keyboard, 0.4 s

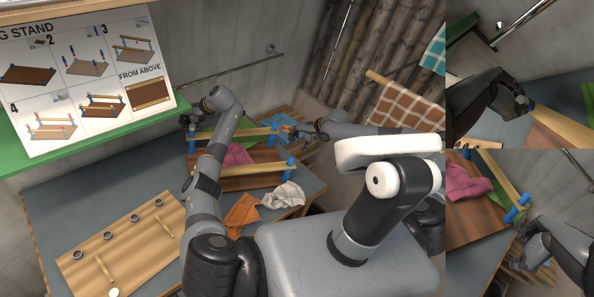R 379 854 892, 0 100 0, -63 0 78, 46, tips 17 16 123, 26 78 124, 6 78 124, -15 78 121. L -69 761 871, -7 100 3, 91 8 -41, 18, tips 18 -27 123, 25 -62 124, 6 -62 125, -13 -56 121. Base. Camera 1730, 5 71 70, 100 -7 0

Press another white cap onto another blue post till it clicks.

R> x1 L> a1 f5 x15 index 0 0 1
